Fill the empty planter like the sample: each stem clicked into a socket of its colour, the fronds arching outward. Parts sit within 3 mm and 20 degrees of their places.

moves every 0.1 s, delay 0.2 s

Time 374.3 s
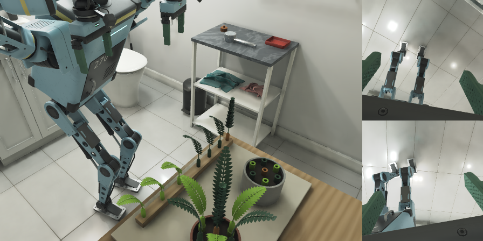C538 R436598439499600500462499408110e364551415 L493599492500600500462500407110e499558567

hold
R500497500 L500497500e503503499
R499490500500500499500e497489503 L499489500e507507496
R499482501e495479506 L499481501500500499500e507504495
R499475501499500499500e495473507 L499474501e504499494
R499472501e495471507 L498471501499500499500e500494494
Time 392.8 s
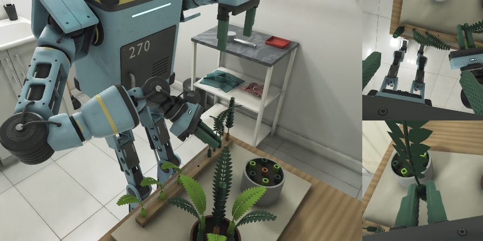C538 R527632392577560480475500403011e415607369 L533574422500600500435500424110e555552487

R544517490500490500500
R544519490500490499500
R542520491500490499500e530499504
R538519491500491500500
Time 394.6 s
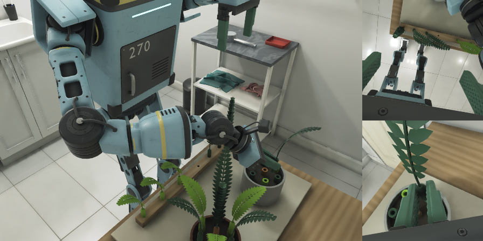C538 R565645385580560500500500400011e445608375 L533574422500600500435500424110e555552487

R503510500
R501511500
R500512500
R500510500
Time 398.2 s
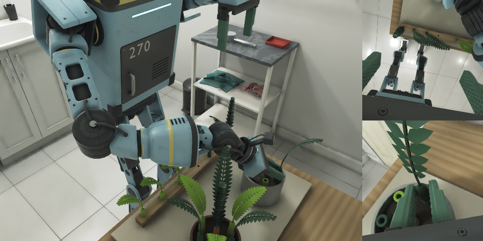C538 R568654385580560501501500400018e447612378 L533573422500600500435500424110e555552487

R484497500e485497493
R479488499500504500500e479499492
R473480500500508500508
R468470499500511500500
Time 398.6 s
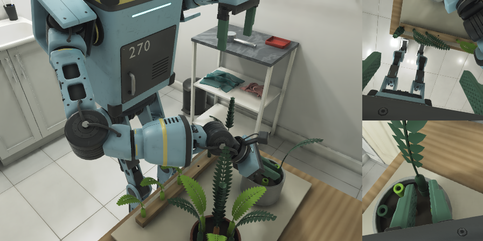C538 R562653385580560500500500400018e440611375 L533573422500600500435500424110e555552487

R463469500500514500500
R458473503500517500500
R455479505500518500500
R454481506500518500500
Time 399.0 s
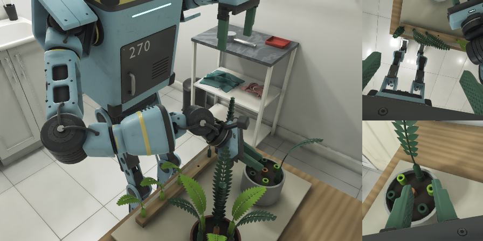C538 R547640385579560485481500402026e428611372 L533573422500600500435500424110e555552487

R455482507500518500500e484499498
R457487506499518500500
R461497504499516500500
R466510506499516499500
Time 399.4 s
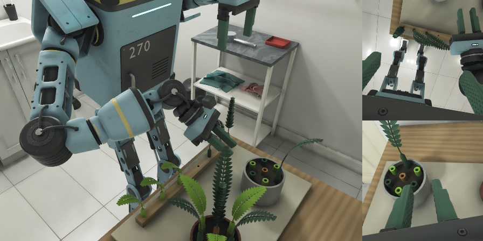C538 R527631387572559464455500410026e419612371 L533574422500600500435500424110e555552487

R470520511498517498500
R475528517497517497500
R479532520496517497500
R482535521496517497500e513533525
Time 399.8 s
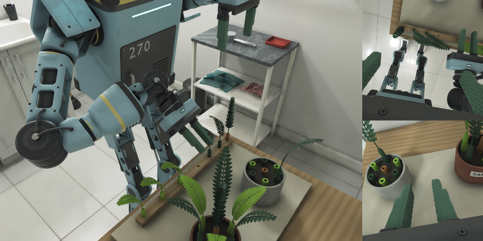C538 R513636391563556446435500424026e417621376 L532574422500600500435500424110e555552487

R484533519496518497500e515530526
R486530516496518498500
R488529515498518500500e513531532
R490526511499518500500e507532537
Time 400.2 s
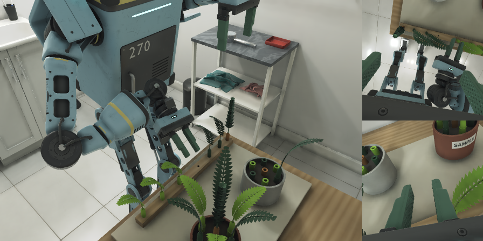C538 R505650399549550428417501444026e423635387 L532573422500600500435500424110e555552487

R491523507499518500500e498536547
R491522502499518500500e493534551
R490522499500518501500e494527546
R491520495500517501500e498518537
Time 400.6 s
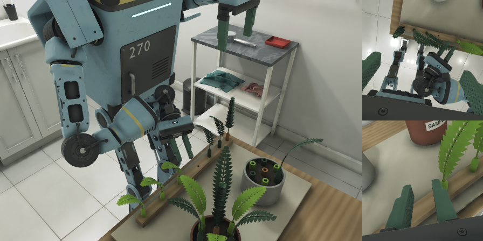C538 R501661403528548417405500469026e424649407 L533574422500600500435500424110e555552487

R492517493500515500500e500512529
R494513493500511500500e501508521
R496508495500507500500e501505513
R499504498e501502507
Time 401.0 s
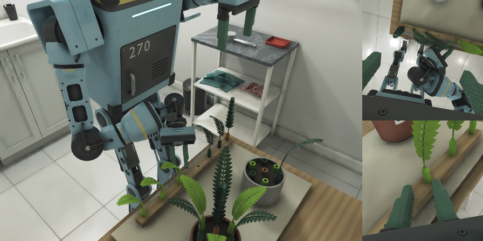C538 R497669401506548413400500493026e424655420 L533574422500600500435500424110e555552487

R500501499
hold
hold
hold
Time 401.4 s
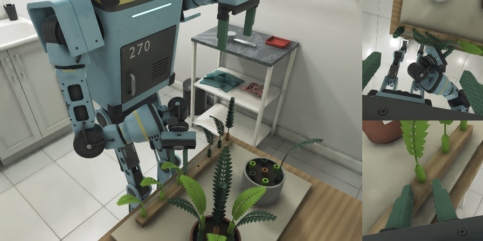C538 R497670400503548412400500497026e423656422 L533573422500600500435500424110e555552487

hold
R501499500
hold
hold
hold
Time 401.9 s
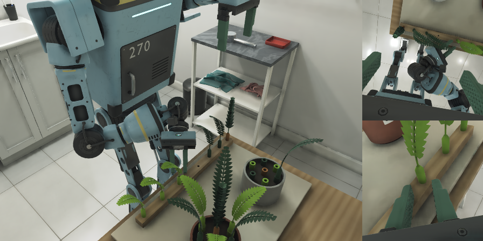C538 R497670400503548412400500497026e424656421 L533574422500600500435500424110e555552487

R500501494e498501504
R501503488e495503508
R501504484e494503509
R500504483e495503508
R500502486e496502506
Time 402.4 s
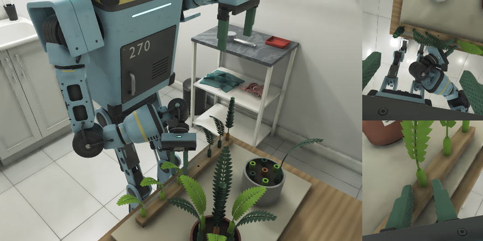C538 R497671397503548412400500497026e422657424 L533574422500600500435500424110e555552487

R500501491500500500500e498502505
R501499495e499500503
hold
R500500500
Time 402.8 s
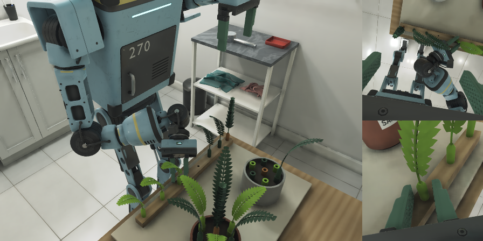C538 R498671391503548412400500497026e421657426 L533574422500600500435500424110e555552487

R499501501501500500480
hold
hold
hold
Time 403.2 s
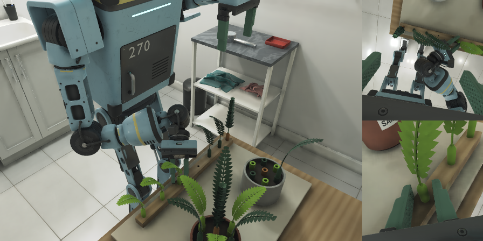C538 R497671391503549413400500497015e421657426 L533574422500600500435500424110e555552487

hold
hold
R500500500500497500500
R501500500500493500500e488501502
R501500499500488500500e480501503
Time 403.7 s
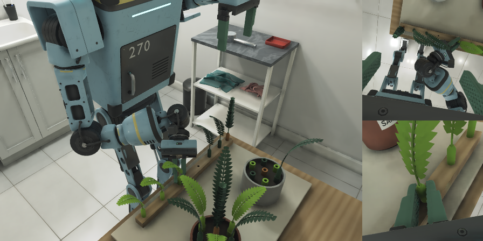C538 R497671391504549413400500495011e420657426 L533574422500600500435500424110e555552487

R501500499500484500500
R501500499500483500500
R501500499499483500500
R501500499499482500500
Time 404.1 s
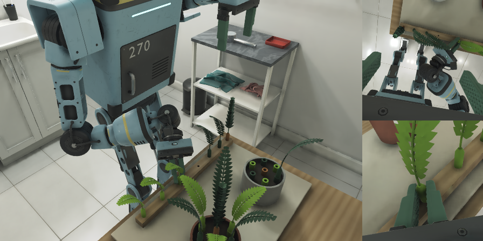C538 R498671391523549416404500474011e410656424 L533574422500600500435500424110e555552487

R501500499500482500500
R501500499500483500500
R501500499499483500500e479485476
R502500499499483501500
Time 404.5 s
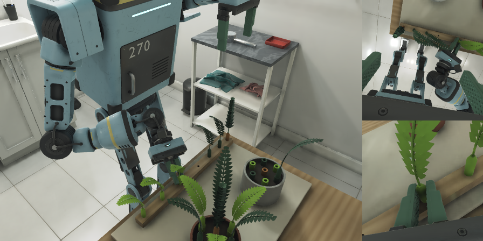C538 R498671392545549425414501449011e398652416 L533574422500600500435500424110e555552487

R502500498500483501500
R501499498500483500500
R501499498499484499500
R501499498499487500500
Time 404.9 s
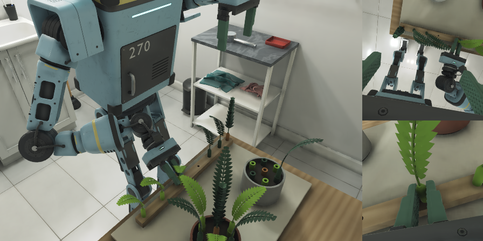C538 R499671392563549440431501428011e389644405 L532573422500600500435500424110e555552487

R501499498499491500515
R500499498499496500500
hold
hold
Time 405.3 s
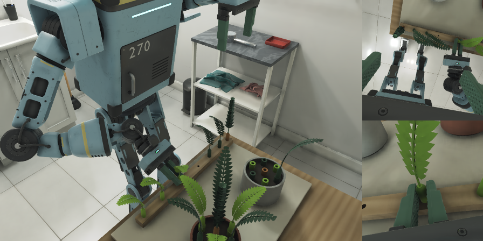C538 R499671392572549450442500418026e385638400 L533574422500600500435500424110e555552487

hold
hold
R500501499500504500500
R500501499500508500500e508508507
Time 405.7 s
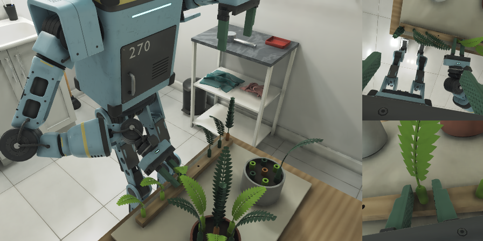C538 R499671392571548449442500418026e385638400 L533574422500600500435500424110e555552487

R500501500500512500500
R500500499500515500500
R499501500500517500500
R499500500500518500500
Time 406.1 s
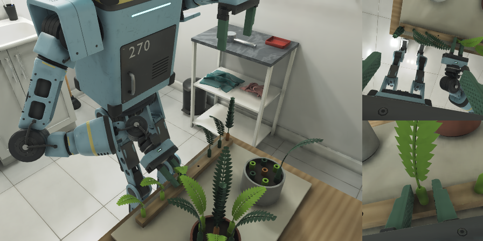C538 R499671392562549438429500429026e390644406 L533574422500600500435500424110e555552487

R498500500500518501500
R498500499500518501500
R499500500500518500500
R499501500499518500500
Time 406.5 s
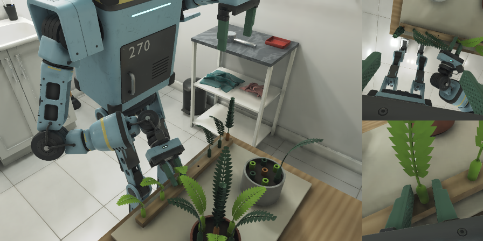C538 R498671391543549424413500451026e399652416 L533574422500600500435500424110e555552487

R499500500499517500500e526510517
R499500500500517500500
R499500500500518500500
R499499500500517500500
